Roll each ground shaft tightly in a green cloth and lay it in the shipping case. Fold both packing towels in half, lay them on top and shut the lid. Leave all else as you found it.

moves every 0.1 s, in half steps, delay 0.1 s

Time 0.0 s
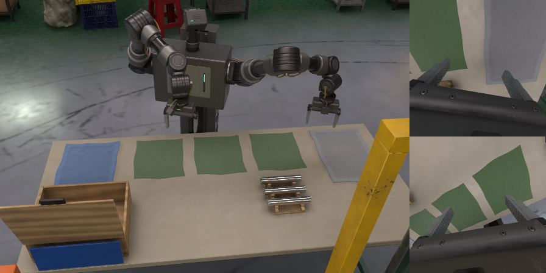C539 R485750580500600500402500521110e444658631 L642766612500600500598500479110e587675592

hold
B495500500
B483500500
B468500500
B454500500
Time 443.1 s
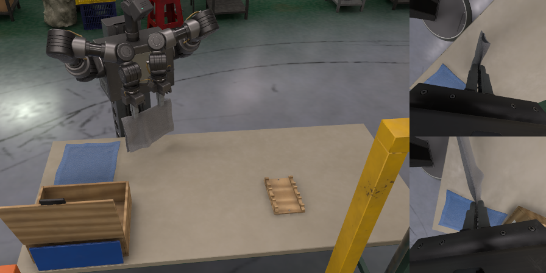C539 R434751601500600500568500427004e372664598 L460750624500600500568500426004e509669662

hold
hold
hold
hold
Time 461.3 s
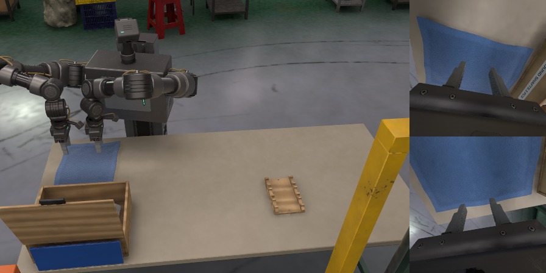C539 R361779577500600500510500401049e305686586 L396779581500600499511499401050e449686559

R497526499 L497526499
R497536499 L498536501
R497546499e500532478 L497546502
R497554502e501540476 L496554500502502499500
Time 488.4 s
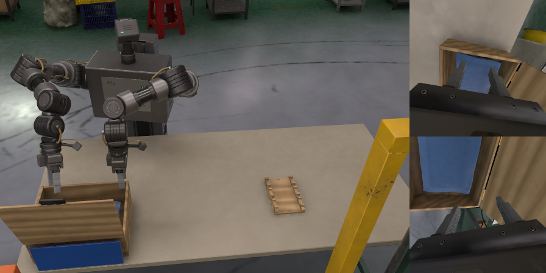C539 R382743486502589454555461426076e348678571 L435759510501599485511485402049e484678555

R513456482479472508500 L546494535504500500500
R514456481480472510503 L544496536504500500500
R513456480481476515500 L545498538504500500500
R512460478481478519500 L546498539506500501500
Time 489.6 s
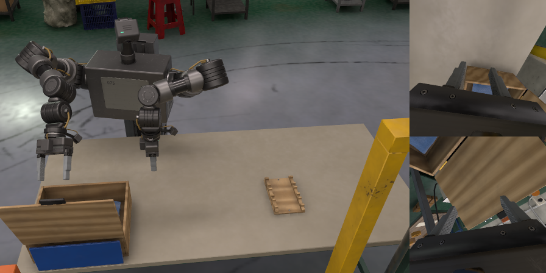C539 R390719473503565424593471478092e354669577 L462758533500600493511493401049e516674562

R518460472478482521500 L543500541504500500500
R518462472480482520500 L540500541504500500500
R517462475481482519500e505502497 L537500540504500500500
R519464478481482519504e498508494 L536500538506500501500
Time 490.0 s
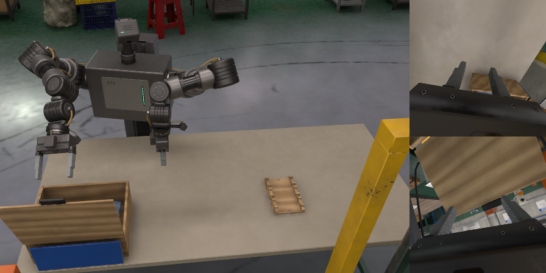C539 R394711467504554416598483494095e356669577 L470758541500600496511496401049e525675566

R516468480483484518500e494512490 L533502533
R513474482486486516500e494512490 L529502527504500500500
R509478485489488512500 L524500523e521494518
R509482487492490510500 L519500519e515490519
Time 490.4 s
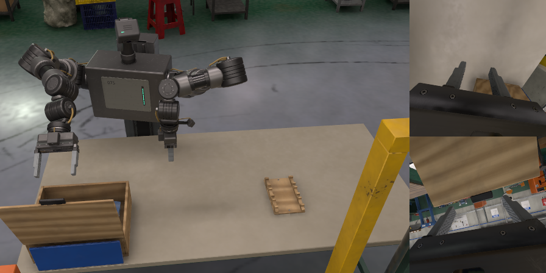C539 R397705463507546412600495506099e356670576 L477758548500600498511499401049e533676570

R506486491493492507500 L514500515502500499500e509488518
R504490495 L509500511e504488514
R502494496497498502500 Le503492508
hold
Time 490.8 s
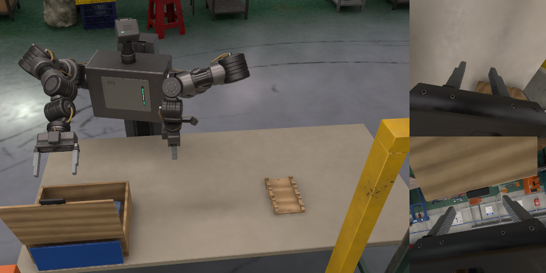C539 R399703462510543410599499510099e356671575 L479758550500600499511499401049e535674573

R500500500 L500500500
hold
hold
R500502496
R500506488500500500497
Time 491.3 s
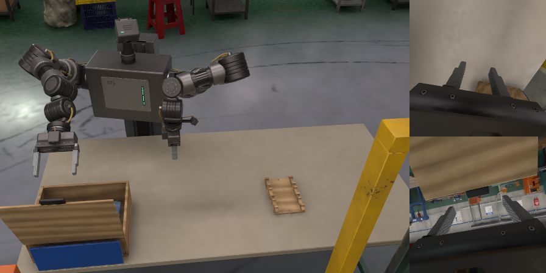C539 R399702461510542410599500511099e356671575 L480758550500600499511499401049e535673573

R500512478
R503514472
R503516465
R504516462e519542471
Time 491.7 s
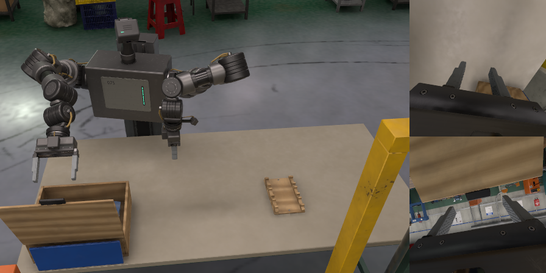C539 R399705457510543410599500511099e359674573 L479758550500600499511499401049e535673573

R503518460e522546472
R500518460500500500489
R503518460
R503514465
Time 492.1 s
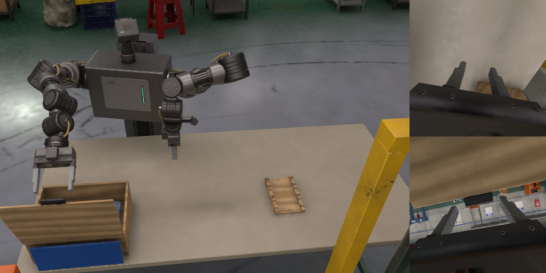C539 R399708449510543410599500511087e364682568 L479758550500600499511499401049e535673573

R503512472
R502510477499500498497
R501508483
R500504488
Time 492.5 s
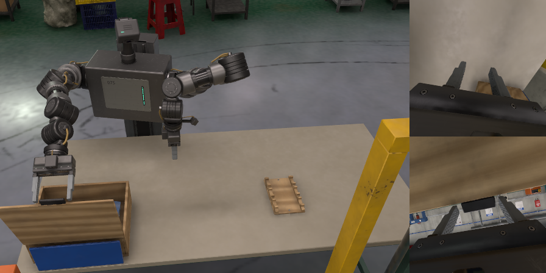C539 R400711443510543410599500511084e371690564 L480758550500600499511499401049e535673573

hold
R502500499
hold
hold
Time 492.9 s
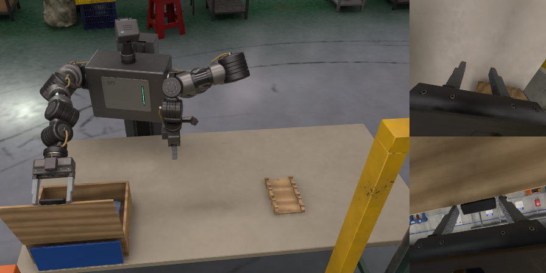C539 R400711442510543410599499511084e374693564 L479758550500600499511499401049e535673573

hold
R497500499498500501494
R496500498
R497500499500500500500
R500500500
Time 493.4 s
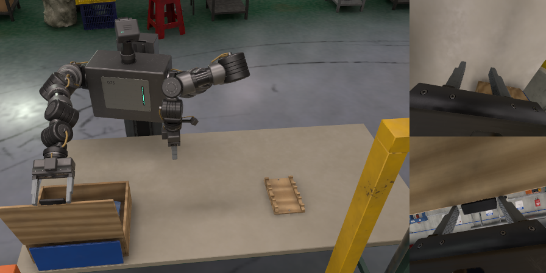C539 R400711442510542410599500511078e373693564 L479758550500600499511499401049e535673573

R500500500500500500494
hold
R497498499500500500494
hold
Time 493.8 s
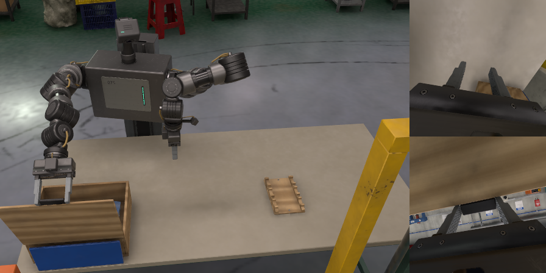C539 R401712442510542410599500511070e374693563 L480758550500600499511499401049e535673573

R496498500500502500494
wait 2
R493498504
R494496509
R492496517
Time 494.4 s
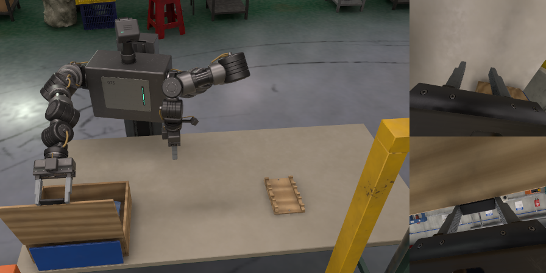C539 R401712442510542410599500511070e373693564 L480758550500600499511499401049e535673573

R493494526503502501500
R491492534
R491492541504500500500
R491492546
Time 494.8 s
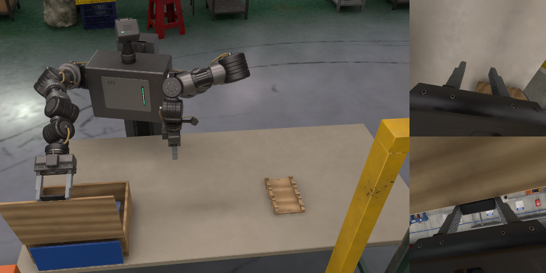C539 R400711446509542410599500510070e368687565 L480758550500600499511499401049e535673573

R491494549504500500500
R489496550506500501500
R489496550
R489498550506498501500
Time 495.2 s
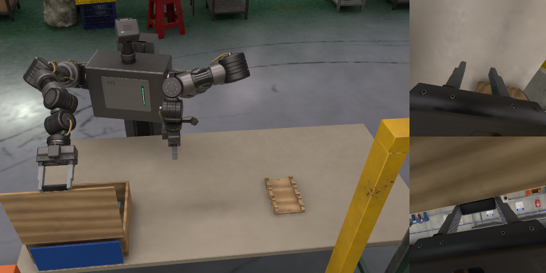C539 R399709455509544411599500510070e359679569 L480758550500600499511499401049e535673573

R489500550
R489502550504500500500
R489504550504500500500
R489506550
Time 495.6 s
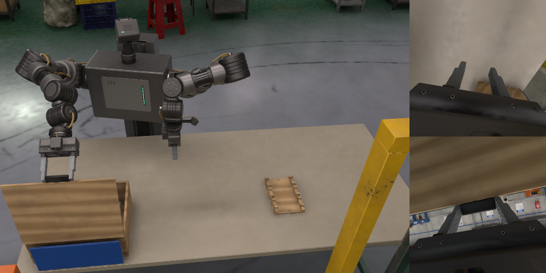C539 R398709464509545411599500510070e352674573 L480758550500600499511499401049e535673573

R489508550506500501500
R489508550e476478522
R488510548506498501500e476478522
R488512548
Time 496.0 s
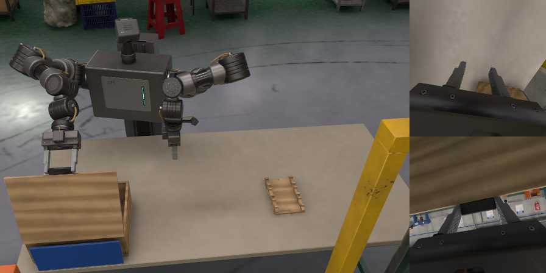C539 R397711473509547412599500510070e347670577 L480758550500600499511499401049e535673573

R488514548504500500500
R488516548504500500500
R489516545506500501500
R489516543506500501500
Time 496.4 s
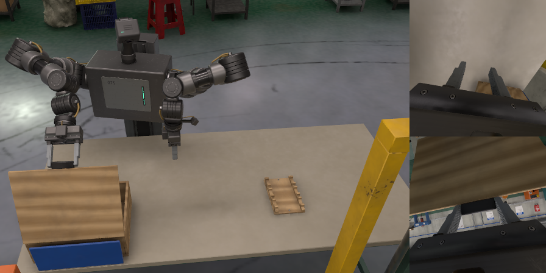C539 R396713483509548413599500510070e342667581 L480758550500600499511499401049e535673573

R490518540
R490516533504500500500
R491514527
R491510520
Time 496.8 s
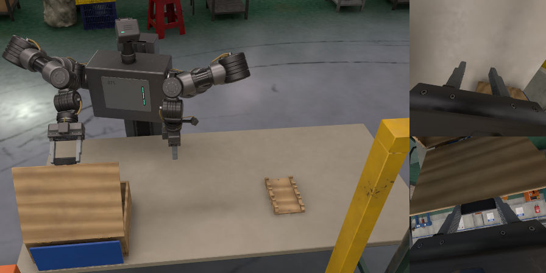C539 R396716490509550414599500510070e339665583 L480758550500600499511499401049e535673573

R493508514
R493504507503500501500
hold
hold
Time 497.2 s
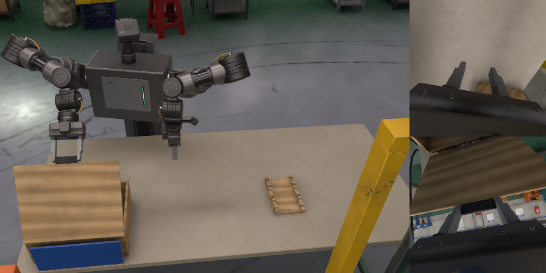C539 R395718493509551414599500510070e338665583 L480758550500600499511499401049e535673573

R492504505
R492506510
R492510517503500501500
R490514521
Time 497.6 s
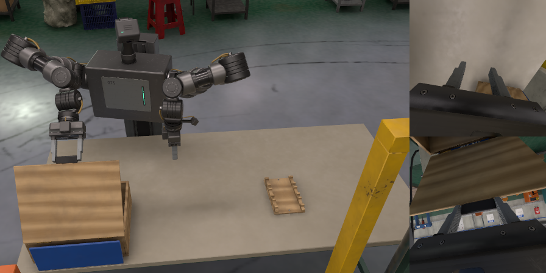C539 R395718494509551414599500511070e338665584 L480758550500600499511499401049e535673573

R489518528504500500500e492494510
R490522533e493492512
R489526535504500500500
R489530538504500500500
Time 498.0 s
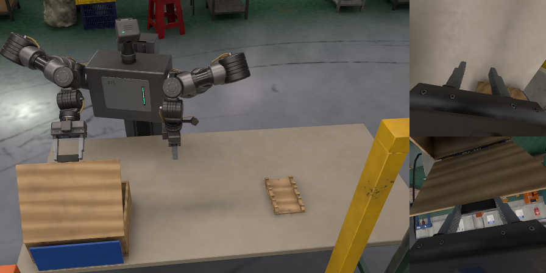C539 R395721499509552415599500511070e337664585 L480758550500600499511499401049e535673573

R489532538
R489534538504500500500
R489534538507500500500
R489536535
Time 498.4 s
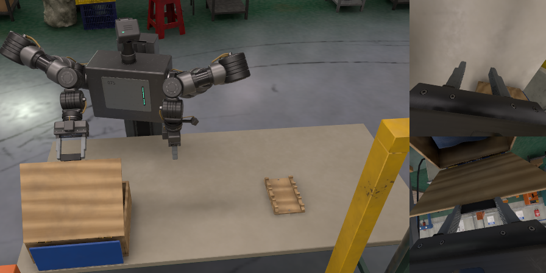C539 R394727506509553416599500511070e336663586 L480758550500600499511499401049e535673573

R489536535
R489538535504500500500
R488540534
R489540531506500501500
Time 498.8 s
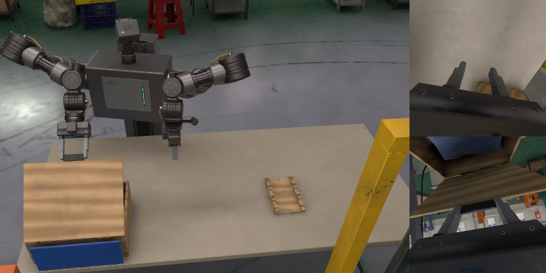C539 R393733513509555417599500510070e336663586 L480758550500600499511499401049e535673573

R489542531
R489544528506500501500e505504492
R488544526504500500500e507506493
R490544525504500500500e508508490
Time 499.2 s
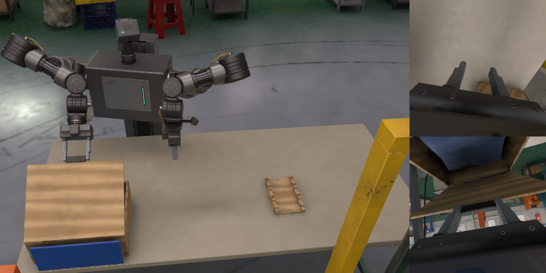C539 R393741519508556418599500510070e338664584 L480758550500600499511499401049e535673573

R490546525504500500500e509512485
R489546524506500501500e510514482
R490546521e509516480
R490548521504500500500e513518482
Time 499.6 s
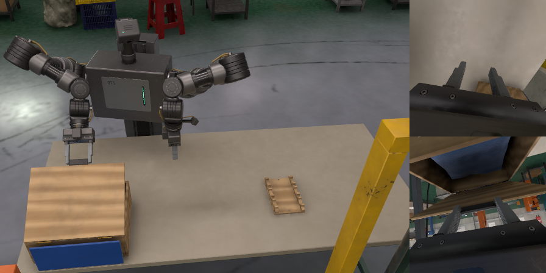C539 R392749524508558419599500510070e342666581 L480758550500600499511499401049e535673573

R490548518504500500500e513520480
R489548516e515520479
R491548515504500500500
R490550514
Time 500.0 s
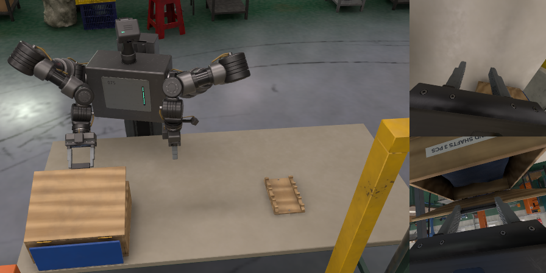C539 R392758528508560420599500510070e346670577 L480758550500600499511499401049e535673573

R490548511504500500500
R489548509
R491544508504500500500
R492540505
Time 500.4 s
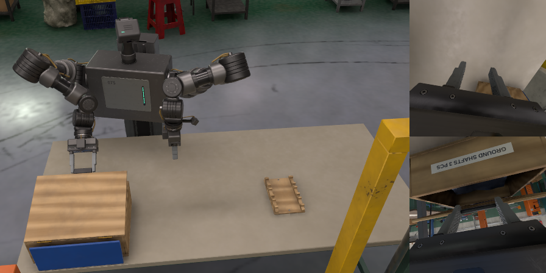C539 R392767530508561421599500510070e351675573 L480758550500600499511499401049e535673573

R490534504504500500500
R492530503
R491524501
R491522501
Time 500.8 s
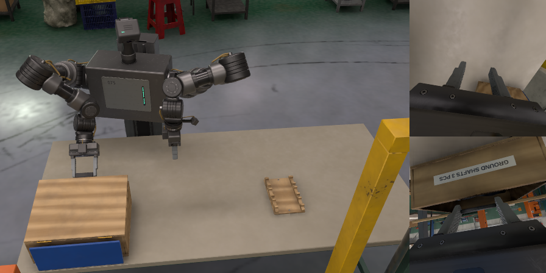C539 R392774531508562422599500510070e353680569 L480758550500600499511499401049e535673573

R491516501503500501500
R491512501
hold
hold
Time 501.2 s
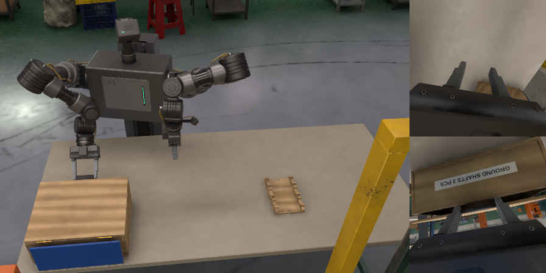C539 R391777531508563423599500510070e354682568 L480758550500600499511499401049e535673573

hold
hold
R493506500
R493510500
R493512500
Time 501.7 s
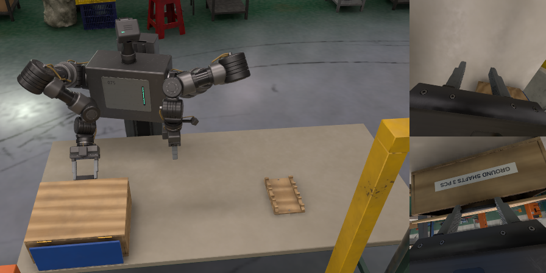C539 R391777531508563423599500511070e354682568 L480758550500600499511499401049e535673573

R494510499
R494510499
R494510499
R494510499
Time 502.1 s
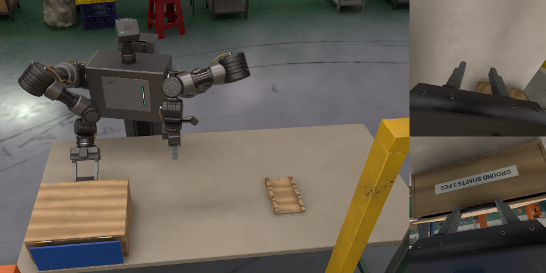C539 R391779531508563423599500511070e355684567 L480758550500600499511499401049e535673573

R494508499
R494508499
hold
R494506499
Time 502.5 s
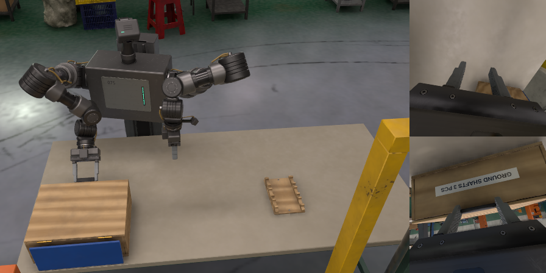C539 R391781531508563423599500511070e356685566 L480758550500600499511499401049e535673573

R494508499
R494510499
R497500499
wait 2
R497500499500500500500
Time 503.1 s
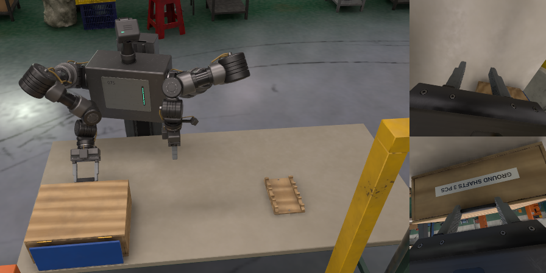C539 R391781531508563423599500510070e356685566 L480758550500600499511499401049e535673573

hold
hold
R494502499500500500510
R494502499500500500518
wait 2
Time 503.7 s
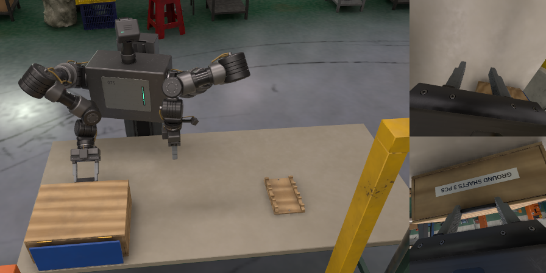C539 R391781531508563423599500510074e355686566 L480758550500600499511499401049e535673573

hold
R501500502
R502496506
R499492510
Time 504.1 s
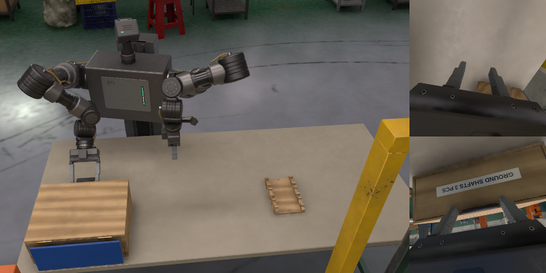C539 R391781531508563423599500510088e355686566 L479758550500600499511499401049e535673573

R499486517500500500503
R499480524500500500505
R496474531503500501500
R495468537506500501500
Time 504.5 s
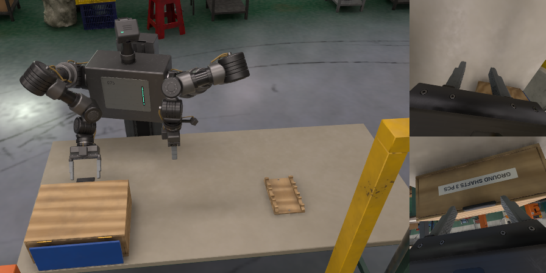C539 R391778534508563423599500511093e358682568 L479758550500600499511499401049e535673573

R495464541513500501500
R496462545523500502504
R495460548527500502500
R495460548527500502500
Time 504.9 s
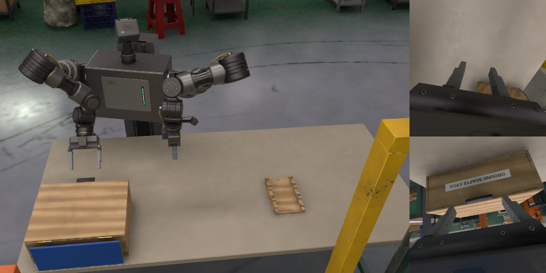C539 R390772542507569428599500510097e354673574 L480758550500600499511499401049e535673573

R496462545525500503500
R496466543525500503500
R498470537523498502500
R498476530517500501503e470474535
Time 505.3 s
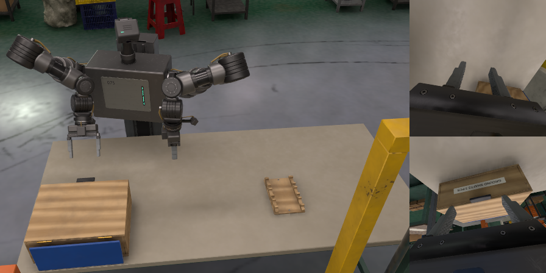C539 R389764551506581442599500510097e343664583 L479758550500600499511499401049e535673573

R497482521512500500500e484480527
R500488514507500500500e489488516
R500494507506500501500e493496507
R499498503503500501500
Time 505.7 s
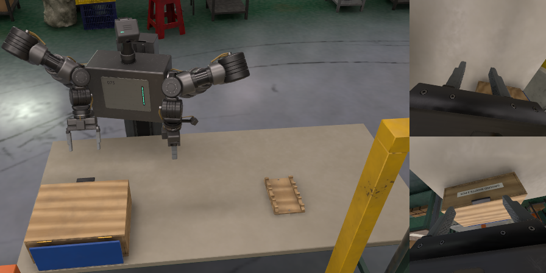C539 R388760556506586449599500511100e339660589 L479758550500600499511499401049e535673573

hold
R500500500
hold
hold
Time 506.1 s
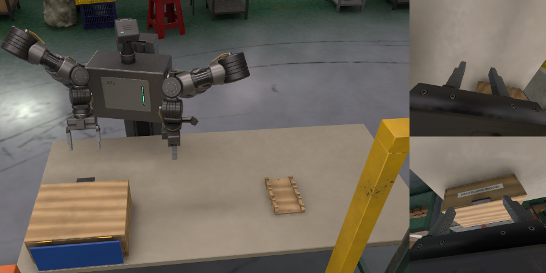C539 R388760556506587450599500511100e338660589 L479758550500600499511499401049e535673573

hold
hold
hold
hold
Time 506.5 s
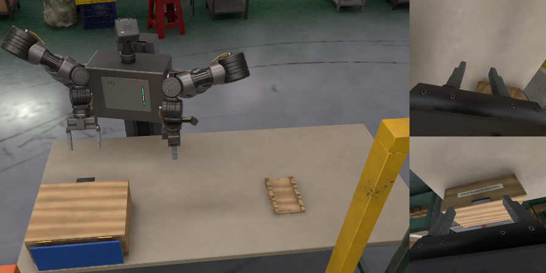C539 R388760556506587450599500511100e338660589 L479758550500600499511499401049e535673573

hold
hold
hold
hold
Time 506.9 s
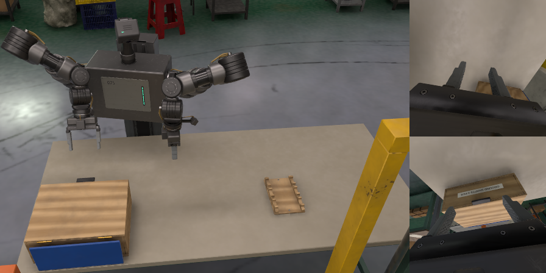C539 R388760556506587450599500511100e338660589 L479758550500600499511499401049e535673573

done
